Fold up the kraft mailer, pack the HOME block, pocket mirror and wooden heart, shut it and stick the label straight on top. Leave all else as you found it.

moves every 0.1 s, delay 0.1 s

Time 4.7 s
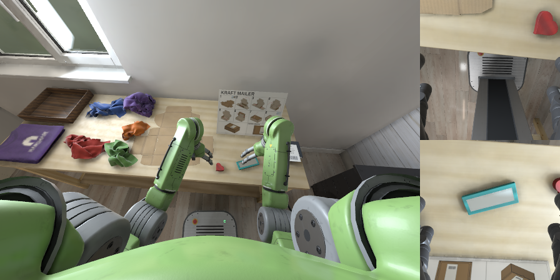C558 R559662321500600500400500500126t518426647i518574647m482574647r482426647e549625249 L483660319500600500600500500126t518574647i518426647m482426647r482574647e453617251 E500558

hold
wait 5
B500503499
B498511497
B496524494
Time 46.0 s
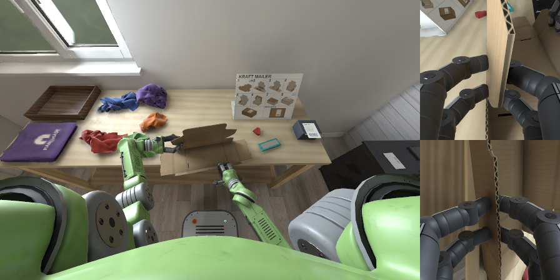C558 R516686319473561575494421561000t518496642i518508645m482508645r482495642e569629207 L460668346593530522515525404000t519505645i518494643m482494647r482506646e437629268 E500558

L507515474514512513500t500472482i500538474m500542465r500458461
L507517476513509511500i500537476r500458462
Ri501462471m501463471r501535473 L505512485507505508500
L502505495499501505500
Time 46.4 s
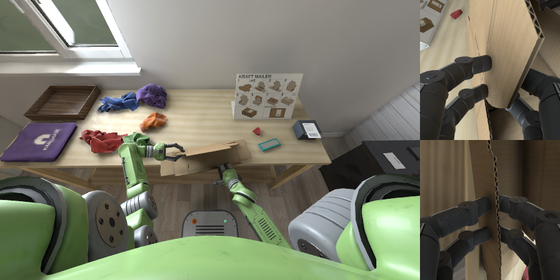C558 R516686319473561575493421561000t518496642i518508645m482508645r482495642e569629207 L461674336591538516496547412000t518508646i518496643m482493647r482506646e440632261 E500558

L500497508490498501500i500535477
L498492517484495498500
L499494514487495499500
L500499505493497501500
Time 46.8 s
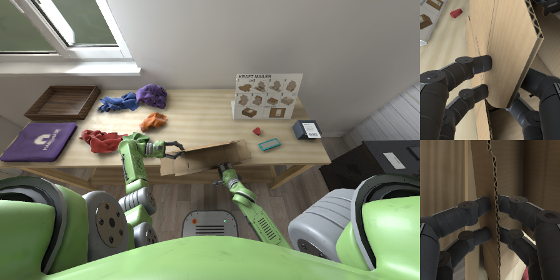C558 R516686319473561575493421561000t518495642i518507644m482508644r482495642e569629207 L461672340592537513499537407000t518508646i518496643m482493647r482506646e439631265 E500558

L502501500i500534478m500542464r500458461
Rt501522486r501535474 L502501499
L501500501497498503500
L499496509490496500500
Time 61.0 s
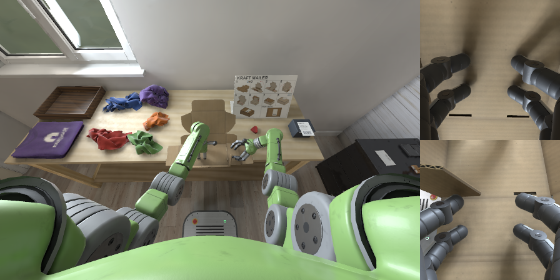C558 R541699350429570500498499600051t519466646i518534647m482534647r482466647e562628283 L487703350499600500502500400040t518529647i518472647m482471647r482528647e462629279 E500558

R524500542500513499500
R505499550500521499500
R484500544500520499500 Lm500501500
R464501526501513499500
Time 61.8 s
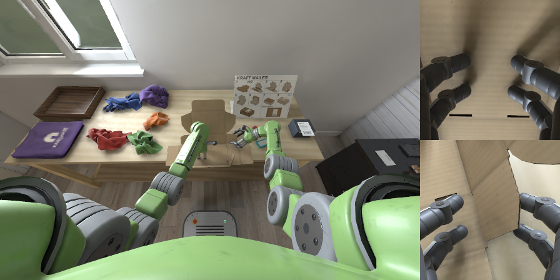C558 R541698372432571518524499597052t519466646i518534647m482534647r482466647e564624293 L487703350500600500502500400040t518528647i518472647m482471647r482528647e462629279 E500558

R497501475500488500500
R495501475499488500500
R490501478499489500500i500496499e495506492 Lt500501500e500502499
R482500484500492501500
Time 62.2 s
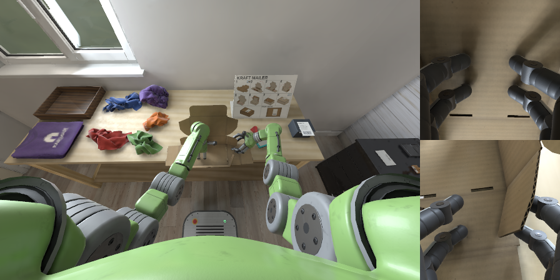C558 R540699361430571506508499600055t519466646i518537647m482534647r482466647e562626289 L487703350499600500502500400038t518526646i518473646m482472647r482529647e462629279 E500558

R477501489500495501500i500496499
R474501493499496500500i500496500 Li500491502r500493500
R473501496i500496500
R473500498500499500500
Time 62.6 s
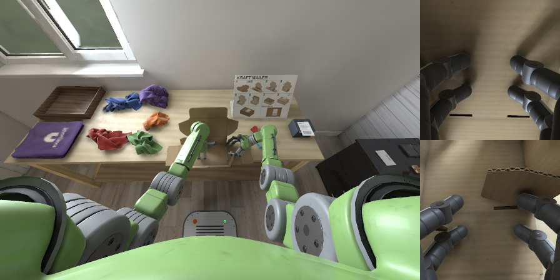C558 R531698355429571500499499600051t519466646i518534646m482534647r482466647e558628285 L487703350499600501502501400039t518527646i518472647m482472647r482528647e462629279 E500558

R491501496r500499500 L499499498
R522501493500499500500 L500480498
R537491492500499498500t500505500i500496501m500495500r500505500 L499460499t500506501i500487501m500494500r500505500
R531470493501500493500i500497501r500505500 L497451497500500498500i500498499m500493500r500510500
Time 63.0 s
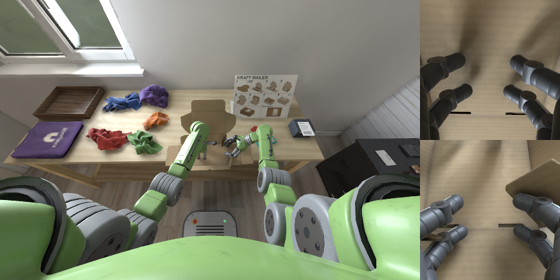C558 R530698353430571498497500600049t519466646i518531646m482534647r482466647e558628283 L487700349499600500502500400046t518527646i518465648m482473647r482523647e462628277 E500558

R517455493501500489500t500505500m500495500r500505500 L486457493500500494500t500505500i500502498r500511500
R506450494501500486500t500507499i500490498m500490498r500510498 L468468489500500487500i500505499e480501485
R488458496501500482500t500518495i500474491m500474492r500526492e485491489 L455479486500501482500i500503499
R464474497500500477500t500499500i500501500m500501500r500499500e476498490 L452488484499503480500
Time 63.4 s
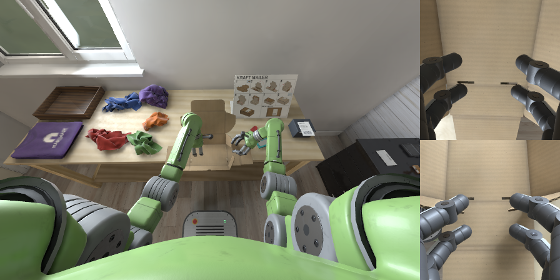C558 R538684350440580500497498600038t519473646i518527647m482527646r482472646e556625276 L481683347509600501502501400053t518533647i518464647m482467647r482533647e456626271 E500558

R449491497500500475500m500508502r500492502 L456497480498507482500
R447501498501500474500i500515504 L459506475498511484500
R452514498501500474500 L461512471498514485500
R458528497501500474500 L462513469498515485500
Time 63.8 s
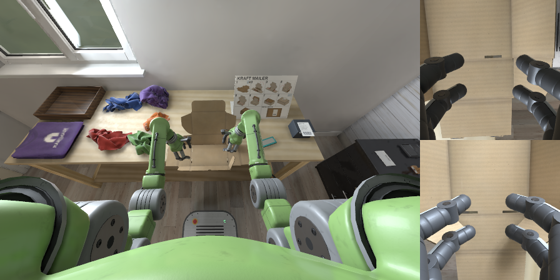C558 R522679350472596500497499600037t519473646i518525646m482526646r482474646e546625273 L464682339535594497493500400052t518534646i518466647m482466647r482534647e448628264 E500558

R469527498501500480500 L470510475499512489500
R485514499501500491500 L486505487499506495500
L497501496
hold
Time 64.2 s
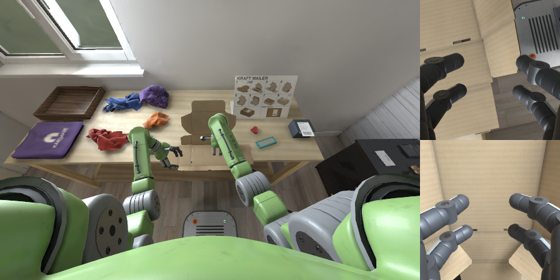C558 R510688349501600501497499600040t519472646i518528646m482528646r482472646e537625276 L452686329549587489477501403052t518534646i518466647m482466647r482534647e445628262 E500558

R503500498
hold
hold
hold
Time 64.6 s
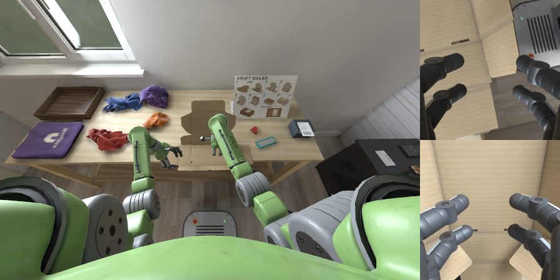C558 R510689349500600501497499600040t519472646i518528646m482528646r482472646e536625276 L452686329548587489477500403052t518534646i518466647m482466647r482534647e444628263 E500558

R501500500
hold
R501500499
hold
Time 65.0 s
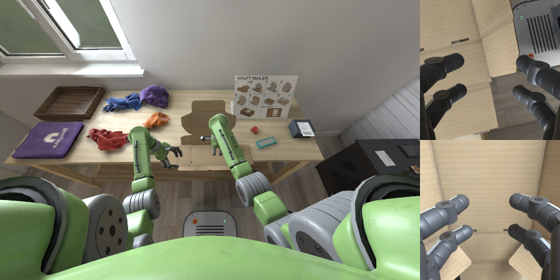C558 R510689349500600501497499600040t519472646i518528646m482528646r482472646e537625276 L452686329548587489477500403052t518534646i518466647m482466647r482534647e444628262 E500558

hold
Re499503501 L501499499e500503501
R500499499e499507501 Le500506501
Re499510502 Le499508502
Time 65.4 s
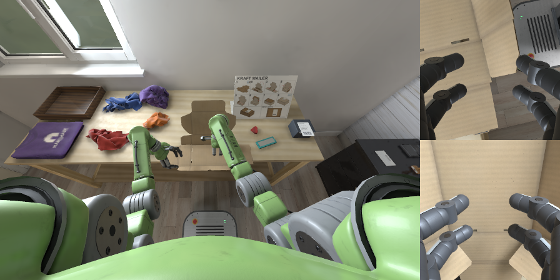C558 R510688349500600501497499600040t519472646i518528646m482528646r482472646e537625276 L452685329548587489477500403052t518534646i518466647m482466647r482534647e444628262 E500558

Re499510502 Le499508502
R501500499e499508502 L500500499e499508502
Re499506502 Le499506502
hold
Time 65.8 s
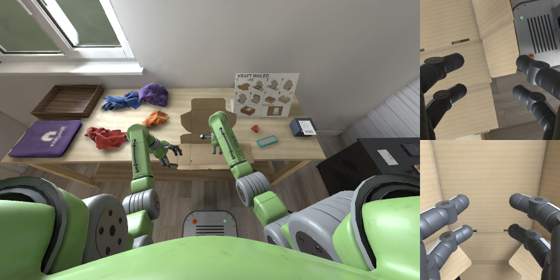C558 R510684349500600501497499600040t519472646i518528646m482528646r482472646e537625276 L452681329548587489477500403052t518534646i518466647m482466647r482534647e444627262 E500558

hold
hold
hold
R501512499 L503505486500502499500
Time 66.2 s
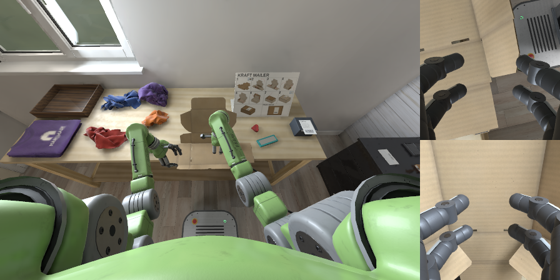C558 R510683349500600501497499600040t519472646i518528646m482528646r482472646e537625276 L452680329548587489477500403052t518534646i518466647m482466647r482534647e444627263 E500558

R501525498500501500500 L504511474499503497500
R502532498499502499500 L505516475498502493500
R502529499 L506521485497501489500
R501522499 L508528497496501485500
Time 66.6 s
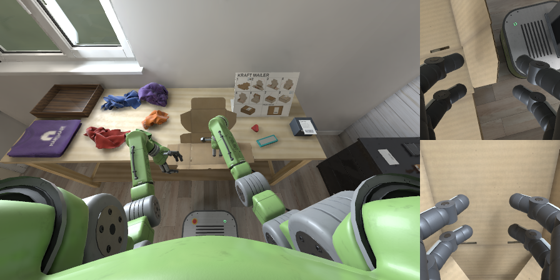C558 R510694349501600500499500600040t519472646i518528646m482528646r482472646e536627277 L453685321554583486474500404052t518534646i518466647m482466647r482534647e445629258 E500558

R500514500 L507529505495500484500
R500511500 L504518506497500489500
R501509499 L502506504
R501509496 L502500510501498500500
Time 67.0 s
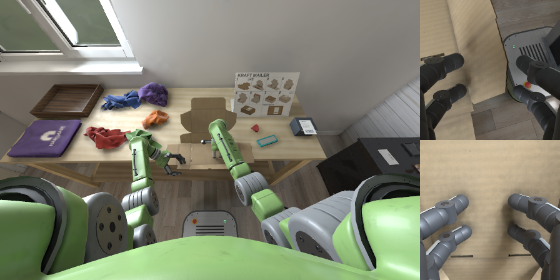C558 R511699349501600500498500600039t519471646i518526646m482527646r482471646e537629277 L456695322569570481473500404052t518534646i518466647m482466647r482534647e441631265 E500558

Ri500503501 L502499520500496501500
Rt500500501m500501501r500501501 L502499527500493501500
L502500529500491500500
L504500527500488500500
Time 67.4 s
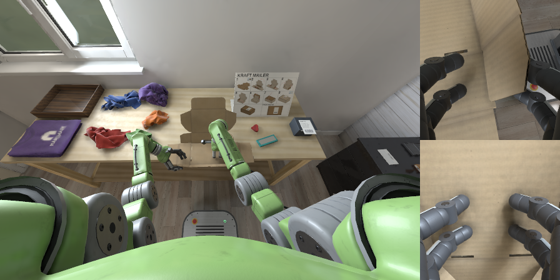C558 R510699350501600501498499600039t519472646i518527646m482528646r482472646e536629278 L457695332569571485480500402052t518534646i518466647m482466647r482534647e440631271 E500558

Ri500503501 L506499526501486501500
Rt499500501r500501501 L512499521501487501500
Ri500504502 L518500515501491500500t500498500
Rm500502501 L524500510500494500500
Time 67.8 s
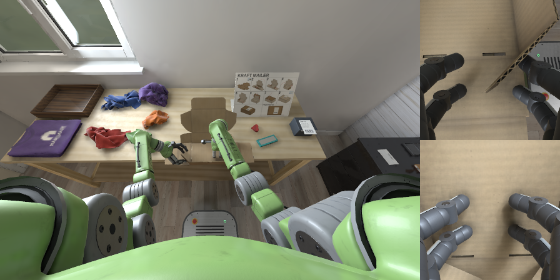C558 R511699350501600500498500600039t519472646i518527646m482528646r482472646e536629278 L461694342571571498497500400053t518535646i518466647m482466647r482534647e440631273 E500558

Rr500500501 L527500507
L529500504t500498500
L523500502501499500500t500499500
Ri500505501 L493500502
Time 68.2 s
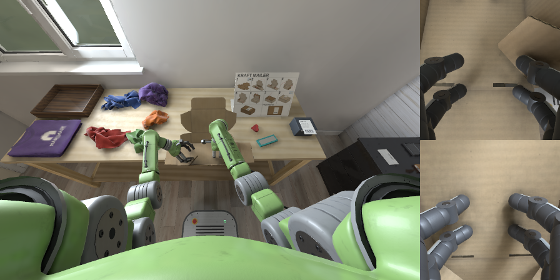C558 R510699350500600500499500600039t518472647i518527646m482527647r482472646e536629278 L471694345571571500500500400051t518533646i518466647m482466647r482534647e443632272 E500558

Rr500500501 L462500504
Re500502498 L448500512500499500500e479496520
L449500520500497500500t500501500
Rt500499500i500505501 L455500527500495500500
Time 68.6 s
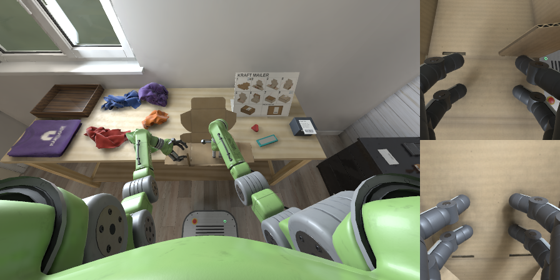C558 R510698350500600500499500600039t518473647i518527646m482528647r482472647e536628278 L457694348571570502502500400051t518533646i518466647m482466647r482534647e439631276 E500558

L464499534500492501500
L482500543500485501500
Ri500506502 L502500547500479501500
Rm500503501 L525500535500483501500
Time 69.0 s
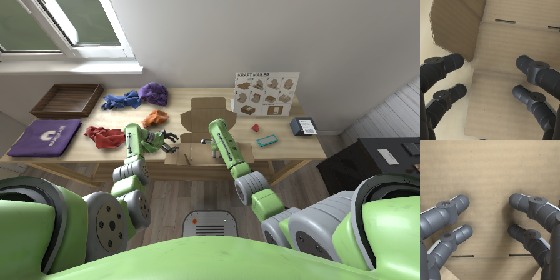C558 R511698350501600500498500600039t518472647i518527646m482527647r482472647e537628278 L445694364570570513519500402052t518534646i518466646m482466647r482534647e430625288 E500558

Rr500500501 L539499518500490502500
Ri500507502 L530500506
L512500502
hold
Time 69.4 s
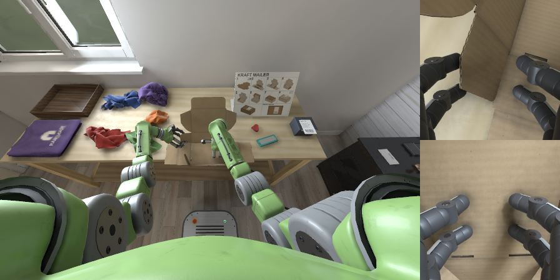C558 R510698350500600501498499600039t518472647i518527647m482528647r482472646e536628278 L455694372567571521531500405052t518534646i518466646m482466647r482534647e435627288 E500558

L501500500501500499500
Ri500507501
Ri500508501
Rr500499501
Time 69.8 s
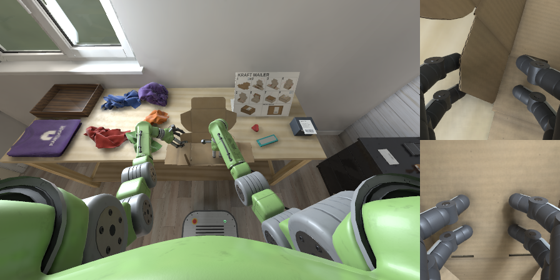C558 R510698350501600501498499600040t518472647i518528646m482528647r482472646e536628278 L456694372567571522531500405052t518534646i518466646m482466647r482534647e436627288 E500558

Rm500504500
Ri500506502 L501500501
hold
Rt500499501
Rm500501501
hold
